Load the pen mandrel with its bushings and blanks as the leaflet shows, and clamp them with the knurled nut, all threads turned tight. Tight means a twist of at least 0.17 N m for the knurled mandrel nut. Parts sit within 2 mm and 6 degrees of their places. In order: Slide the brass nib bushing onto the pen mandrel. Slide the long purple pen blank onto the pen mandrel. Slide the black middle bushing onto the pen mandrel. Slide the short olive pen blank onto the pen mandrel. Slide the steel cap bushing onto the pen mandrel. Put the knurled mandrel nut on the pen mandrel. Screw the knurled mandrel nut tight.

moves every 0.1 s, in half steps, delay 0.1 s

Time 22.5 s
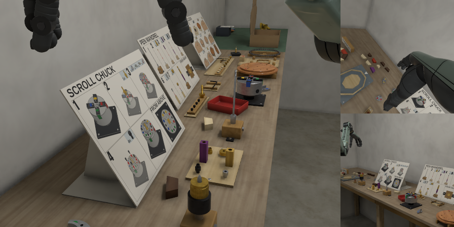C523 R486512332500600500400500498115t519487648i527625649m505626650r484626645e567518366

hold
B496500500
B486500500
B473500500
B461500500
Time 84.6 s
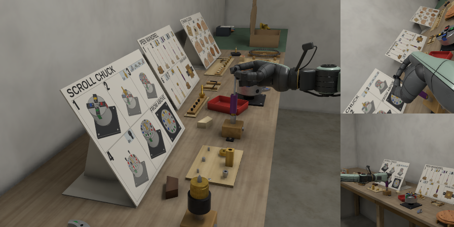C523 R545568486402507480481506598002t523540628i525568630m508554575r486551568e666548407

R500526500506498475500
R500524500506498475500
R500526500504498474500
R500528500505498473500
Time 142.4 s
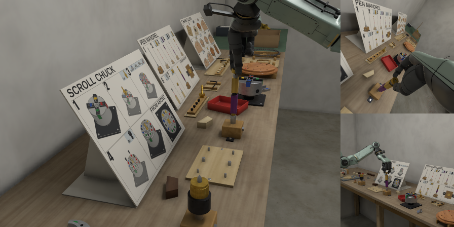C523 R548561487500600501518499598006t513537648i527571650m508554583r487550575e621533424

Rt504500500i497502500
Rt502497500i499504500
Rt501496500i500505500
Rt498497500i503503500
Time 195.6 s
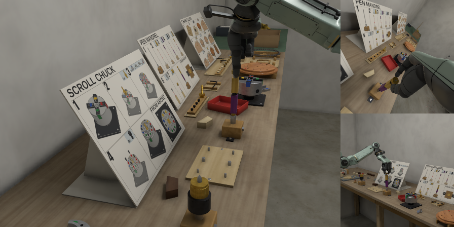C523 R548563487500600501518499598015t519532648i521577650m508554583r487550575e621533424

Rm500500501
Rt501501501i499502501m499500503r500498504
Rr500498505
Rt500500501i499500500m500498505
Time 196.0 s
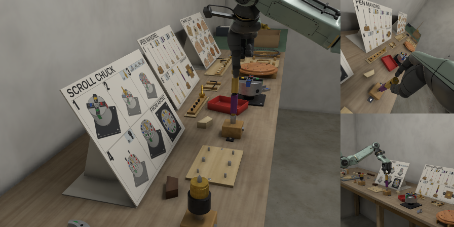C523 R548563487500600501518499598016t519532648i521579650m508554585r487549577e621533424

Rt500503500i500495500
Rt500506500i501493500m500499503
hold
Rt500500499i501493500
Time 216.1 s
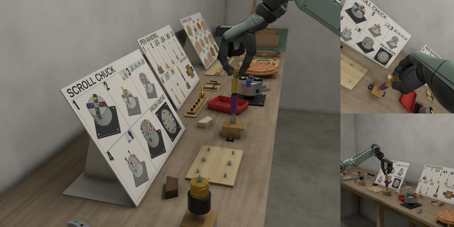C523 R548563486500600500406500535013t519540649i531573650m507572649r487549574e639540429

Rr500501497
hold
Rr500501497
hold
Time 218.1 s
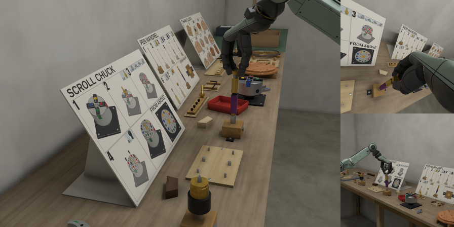C523 R548563486500600500446500584011t515541648i532572650m508572649r487552567e636541423

hold
R499498502501502498500
Rt513531488
hold
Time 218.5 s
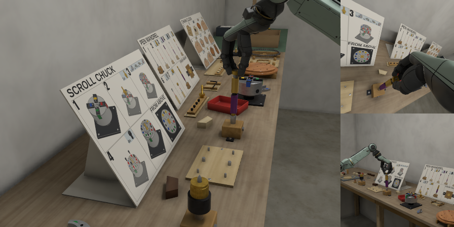C523 R548563486500600500447500585011t516541648i532572650m508572649r487552567e636540423

R499500502500502500500
R499500502500514500500t514531487
R499500502500528500500
R499500502500534500500
R499500502500536500500
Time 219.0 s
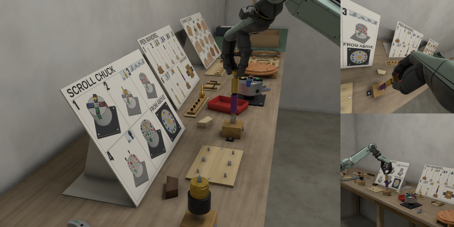C523 R548563486500600500456500590011t516541648i532572650m509572649r487552567e634540423

R499498502500536500500t516531487i495484493
R499500502501532498500
R497500501501520498500
R494498499500508500500t517531487i497481493m499495498
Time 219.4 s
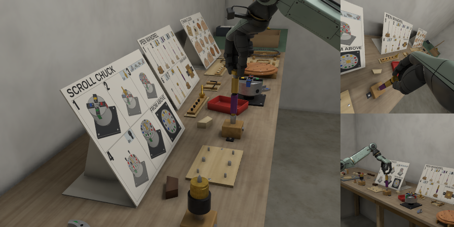C523 R549563486500600500479500598010t516541648i531574650m508567647r487552567e631538422

hold
hold
R493498500500514500500i496480492
R493500500500524500500
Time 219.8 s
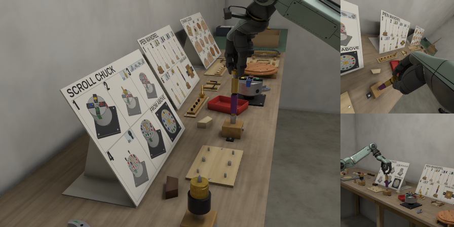C523 R549563486500600500483500598009t516542648i532574650m507567647r487552567e630538422

R491500499500528500500
R491498499500528500500t519531487i495479492
R490498501500528500500
R490498501500528500500
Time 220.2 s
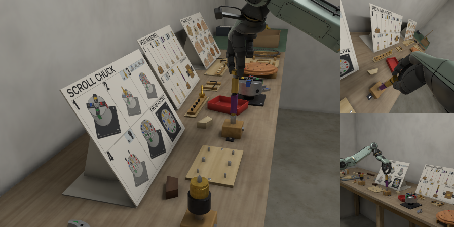C523 R549563486500600500501500600009t514542648i532574650m507567647r487552567e626536423

R488498500500518500500t521531487m500499500
hold
hold
hold
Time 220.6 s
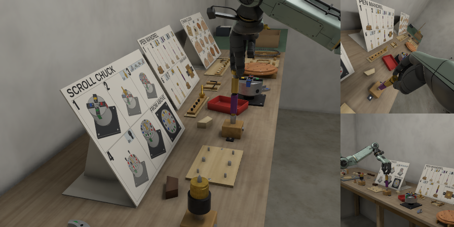C523 R549563486501600500514500599007t514543648i530575650m507565646r487552567e623534423

R497502501500500500500
hold
Rt520529487m500495497
hold
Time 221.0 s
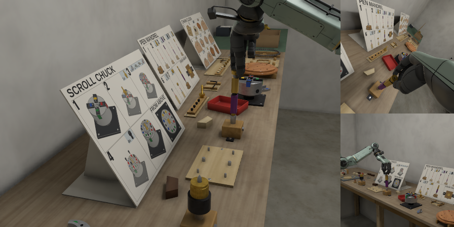C523 R549563486501600500514500599007t515544648i530575650m507564646r487552567e623535423

R497502501500500500500
Ri497477491m500499500
hold
Rt518527488
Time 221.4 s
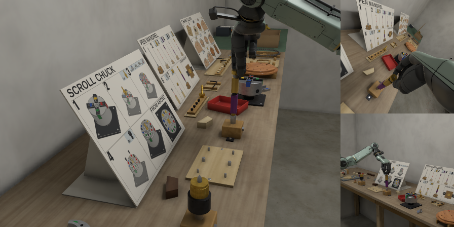C523 R550563486501600500514500599004t518545647i530575650m507560644r487552567e624535423

R489500503
Rt515526489
Rt512523491i497480492m500500499
Rt507511497i498490497
Rt501500500i501500500m500501500
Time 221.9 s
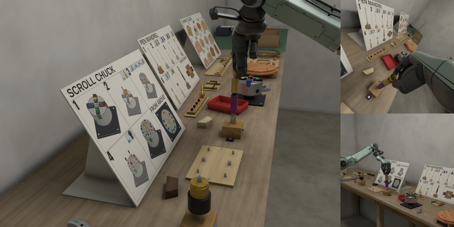C523 R551563486501600500514500599004t519545647i530575650m507561644r487552567e624535423

Rt501500500i501501500
Rt502500499
Ri499500500m500502501
Rt503500500i499501500m500503501
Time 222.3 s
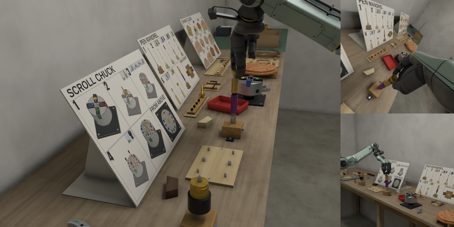C523 R550563486501600500514500599009t517541648i531578651m507561644r487552567e623535423

Rt503496500i499505500m500510502r500499502
Rt503490500i500509499m501518504r500498506
Rt503489500i500507499m501518504r500497508
Rt500493501i501502500m501510503r500498508
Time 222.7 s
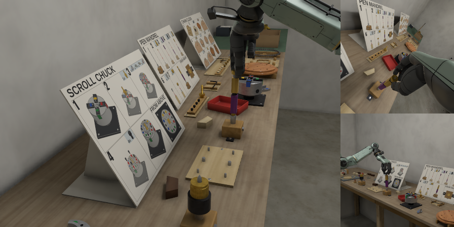C523 R549563486501600500514500599021t520536648i530582650m508571647r487550570e623535423

Rt499499500i501498500r500499506
Rt499501500i500496500r500500504
hold
Ri500498500
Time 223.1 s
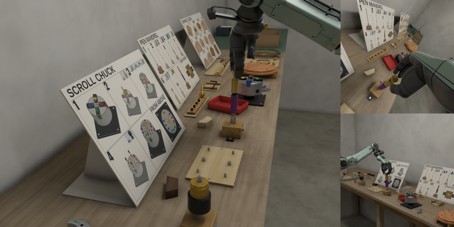C523 R549563486501600500514500599033t520530648i531583650m508581649r487548578e623535423

hold
hold
R493498500500494500500i500499500
R489496503499486502500t500501500m500499500
R492498502499476502500t500506499i500497499m499497499r500500498
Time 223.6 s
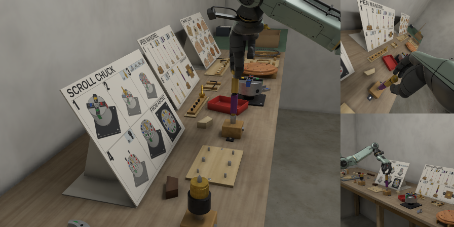C523 R549563486501600500512500599031t520531648i531581650m509581650r487549579e623535423

R498500499500470500500t500501500i500499500m500499500r500500501
R501500498502470501500t500502500i500498500m500499500r500499500
R503500499502468501500t499498501i500501501m500501501r500500501
R502500501500466500500
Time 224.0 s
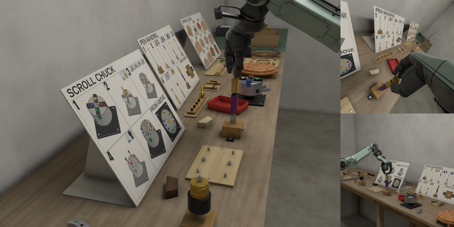C523 R548563486500600500492500600027t520533648i531579650m508580649r487548579e627537422

R502500501499468502500
R500500500499468502500
R500500500500468500500
R502500501500468500500
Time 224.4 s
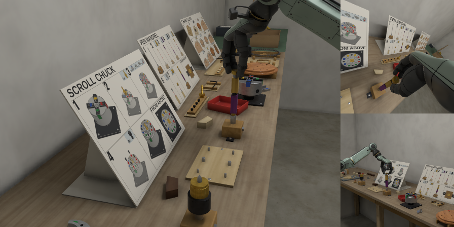C523 R548563486500600500467500594029t519532649i531580650m508580650r487548579e632539422

R501500498499468502500
R500500500499468502500
R502500501500468500500
R502500501500468500500
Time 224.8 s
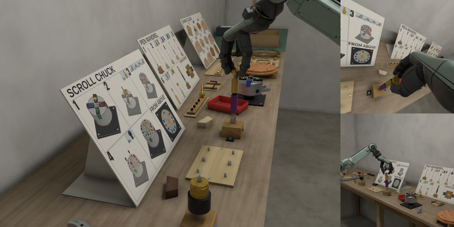C523 R548563486500600500444500583029t519532649i531580650m508580650r487548579e636540423

R501500498500466500500
R502500501499468502500
R502500501499468502500
R502500501500468500500
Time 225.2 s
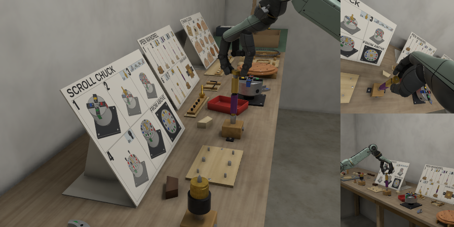C523 R548563486500600500425500566029t519532649i531580650m508580650r487548579e638541425

R500500500500468500500
R500500500500470500500
R500498500500472500500
R500498500497478501500
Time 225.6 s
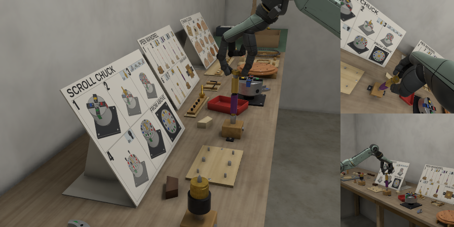C523 R548563486500600501411500546029t519532649i531580650m508580650r487548579e639540428

R500500500497486501500
R502500501500494500500
hold
R500500500500500500500
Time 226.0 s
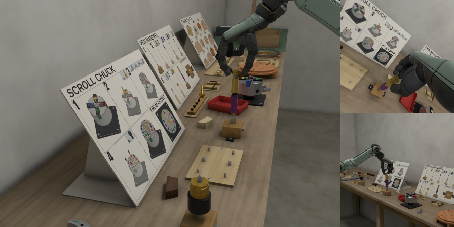C523 R548563486500600500406500535029t519532649i531580650m508580650r487548579e639540430

hold
R500500500t500502500i500497500m500498500
Rt500506500i500494500m500495500
Ri500494500m500495500
Rt500505500i500493500m500495500
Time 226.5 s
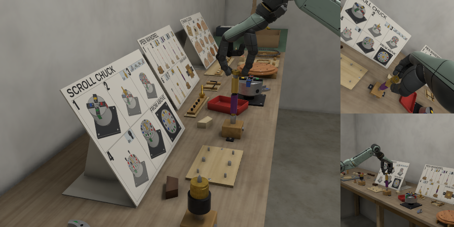C523 R548563486500600500406500535025t519534649i531578650m508578650r487548579e639540430

Rt500504500i500498500m500495500
Rt500504500i500499499m500495500
Rt501505498i499494498m500497498
Rt502516495i498488497m500493496r500500497
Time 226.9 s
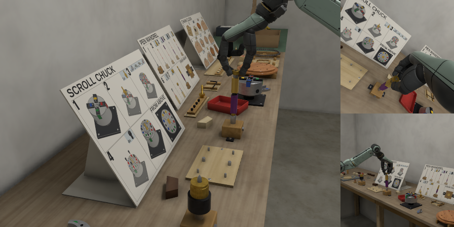C523 R548563486500600500406500535016t519538649i531575650m508574651r487548579e639540430

Rt502522492i498485496m499490495r500500496
Rt502522492m499489495
Rt502520493m500491496r500500497
Rr500500497
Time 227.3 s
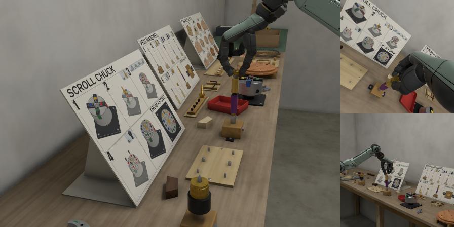C523 R548563486500600500406500535013t519540648i532573651m507572649r487548576e639540430

Rt503521492i497486495m500491496r500500497
Rt503526490i496484494m499489495r500501497
Rt503529488i496482493m499487494r500501497
Rt503526490i496484494m500489495r500501497
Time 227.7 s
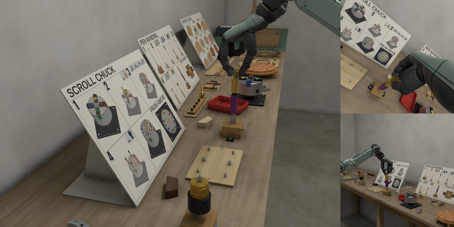C523 R548563486500600500406500535013t519540648i532573651m508572649r487549572e639540429

R500498500500502500500t503519493i497487495m500492496r500501497
R501498498500506500500t503522492i497485495m500491496
R501500498500510500500t503520493i498487495m500492496r500501498
R501498498500514500500m500492497r500502499
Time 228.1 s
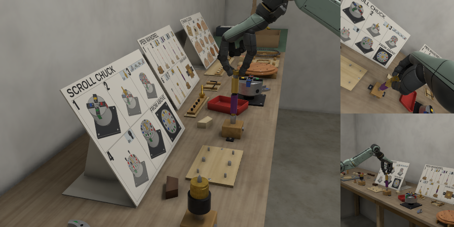C523 R548563486500600500408500538013t519540648i531573650m508572649r487550568e639540429

R501498498500520500500
R500500500500526500500t504521492i497486495m499491496
R500498500501530498500t504520493i497487496
R500498500501530498500t505520494
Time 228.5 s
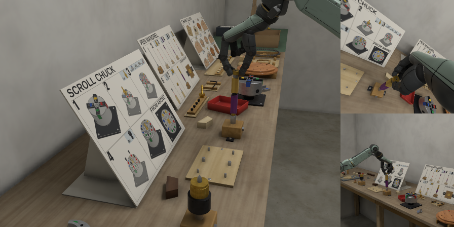C523 R548563486500600500415500553012t517541648i532572650m508573649r487552568e639541427

R502498501500530500500t507522492i496486495m500490495
R502498501500532500500t509526491i496485495m500488495
R502498501501532498500t510529489i496484494m500487494
R503498502501530498500t511529489
